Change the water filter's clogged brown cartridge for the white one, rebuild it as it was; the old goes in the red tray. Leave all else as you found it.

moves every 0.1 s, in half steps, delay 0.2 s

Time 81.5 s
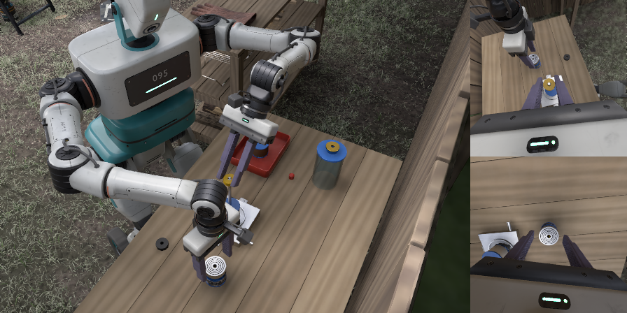C547 R489747377500600500432500426076e416679397 L496714416466582453419500559031e550680512

R500534500e501510498 L500558500
R499514502e500508497 L500558500
R500506500e503500500 L499552502
Re502496501 L500544500
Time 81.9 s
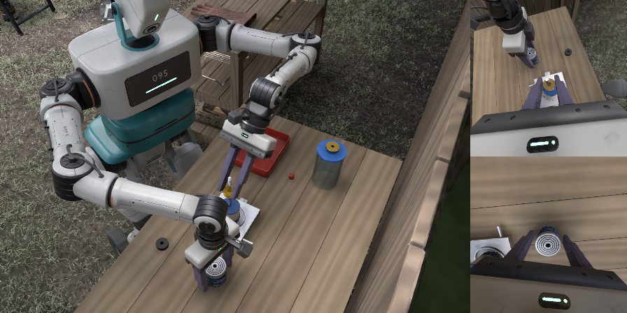C547 R489755376500600500432500426076e417682396 L496726416466582453419500559031e552686514

L502534501
L500520500
L500512500
L500506500
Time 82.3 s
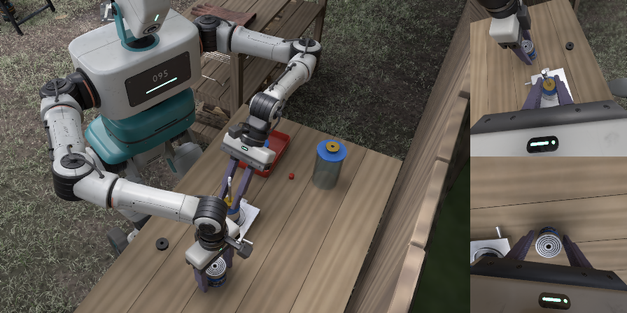C547 R489755376500600500432500426076e417681396 L496735416466581453419500559031e552690514

L500502500
R500500500499502502474 L500502500500500500521
hold
R500500500500500500500
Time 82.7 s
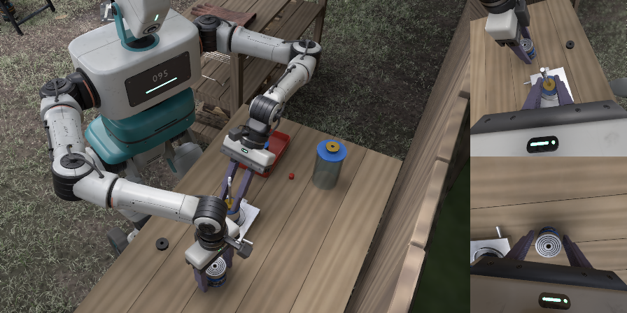C547 R489755376500600500432500427076e417681397 L496736416466581453419500559031e552690514

hold
hold
hold
hold
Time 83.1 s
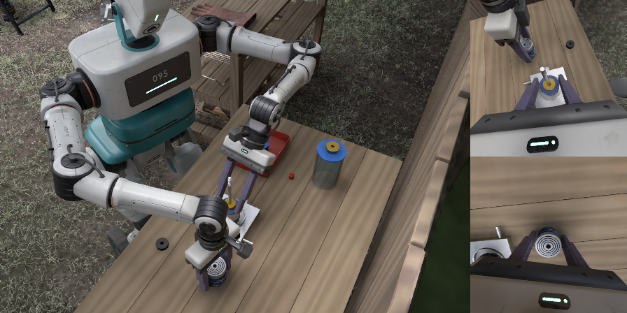C547 R489755376500600500432500427053e417681397 L496736416466582453419500559052e552690514

hold
R500496500 L506492505
R500488500 L515484514500500500540
R500472500 L532476524499500502540
R500458500 L552470531498500503540
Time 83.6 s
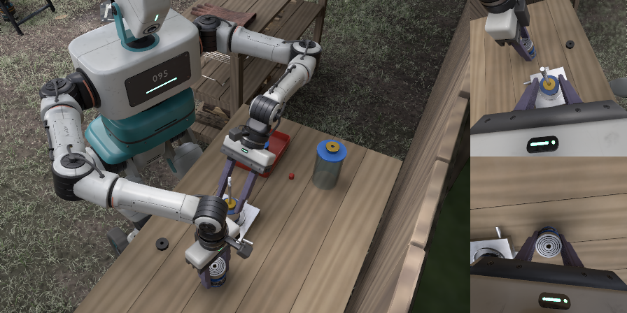C547 R489755376500600500432500427053e417681397 L497735416466582453419500559052e553690516

R502440501 L573470539496500502540
R501426506 L584474545496500502540
R502418517 L590474547495502504520e516502572
R507420528 L592476547495502504500e511500568
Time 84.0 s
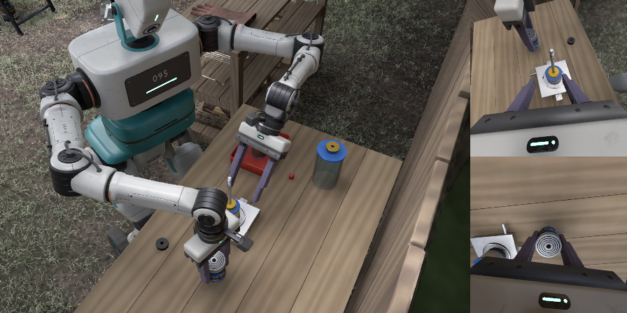C547 R489744376500600500432500427053e417675398 L511728424465580451419500558092e557690529

R509426542 L594476545496500505500e507502560
R512432554 L591478545496500505500e505500554
R513436562 L591476545495500504500
R514438568502498501500 L591474545495500504500
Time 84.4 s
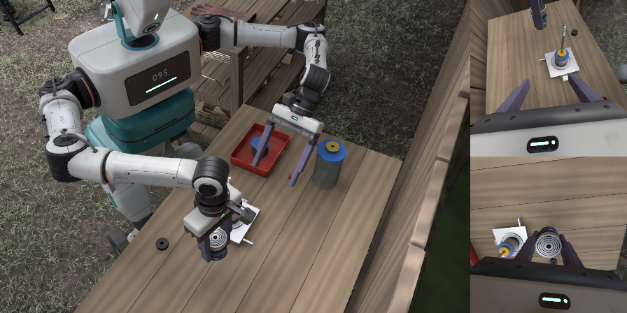C547 R491727384500600499432500427053e418667400 L531723435462577448419500559102e559690544

R515440571 L591476545495500504500
R515440571 L589476544495500504500
R515440571 L582478541496500502500
R514446568 L571482535496500502500
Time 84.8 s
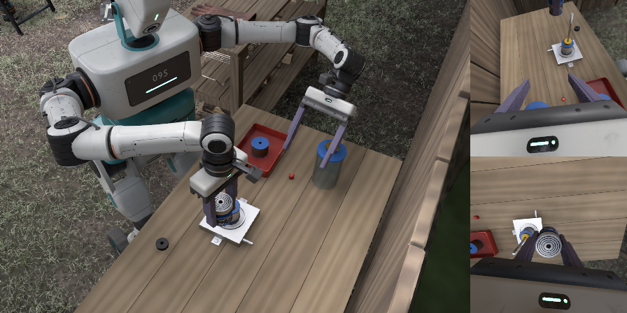C547 R494713399500600500433500426053e421659405 L552717445459573445419500559102e559691551

R513462560 L549488524
R510480550 L528494513
R508496536 L512496504500500500500
R506508522
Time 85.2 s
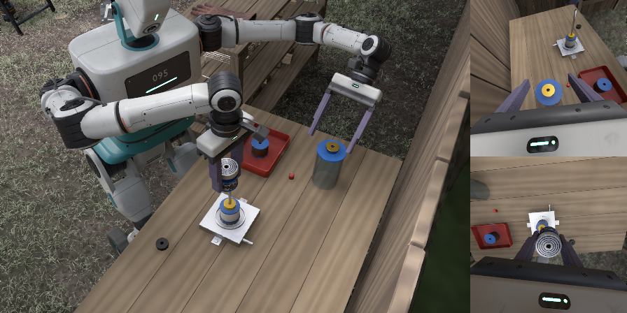C547 R497702415500600500433500426053e425654410 L566714452458571443420500560102e559691552

R503516512
R499516504
R498510499
hold
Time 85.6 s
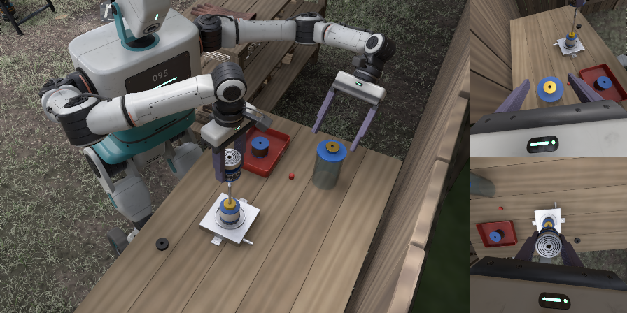C547 R498704418500600500433500426053e426655410 L566713452458571443420500560102e559691551

hold
hold
R500502500
R500506500
R500510500
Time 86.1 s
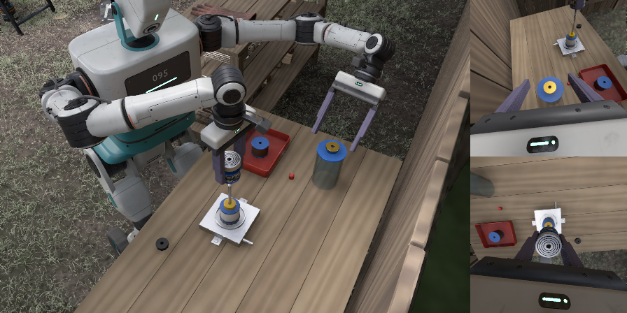C547 R498706418500600500433500426053e426656409 L566713452458571443420500560102e559691551

R500510500
R500508500
R500508500
R500508500
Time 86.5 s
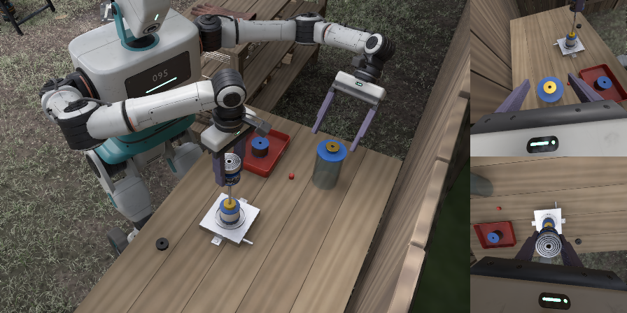C547 R498708418500600500433500426053e425657409 L566713452458571443420500560102e559691551

hold
hold
hold
R500502500 L500510500e501498506
R500508500 L500522500e500500507
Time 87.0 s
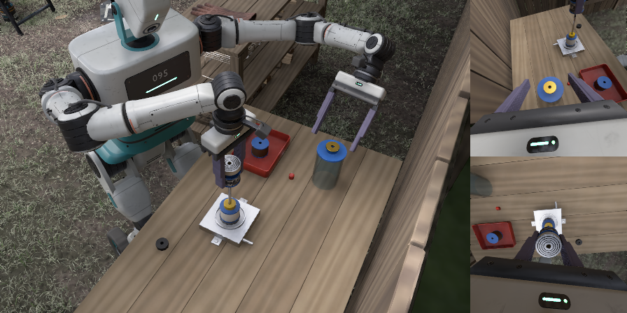C547 R498709418500600500433500426053e425657408 L566713452458571443420500560102e559691551

R500516500 L500542500
R500520500 L500560500
R500526500 L502572501
R500530500 L502574501
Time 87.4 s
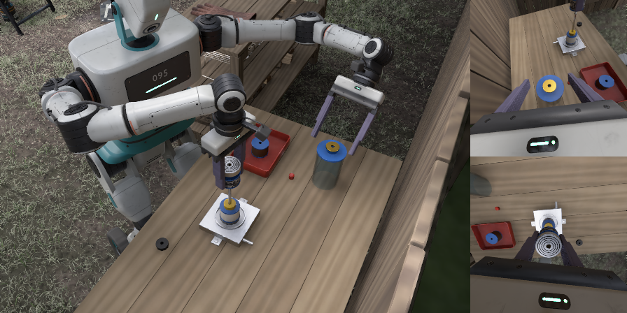C547 R498712418500600500432500426053e425658407 L566722452458571443420500560102e558693553

R500532500 L500562500
R500534500 L498546499
R500538500 L500526500
R500546500e496514492 L500512500
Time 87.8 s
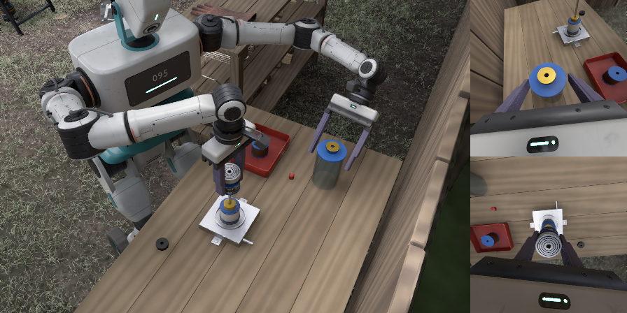C547 R498719418500600500433500426053e425662406 L566736452458571443420500560102e558698555

R500548500 L500504500
R500546500
R500536500
R500524500
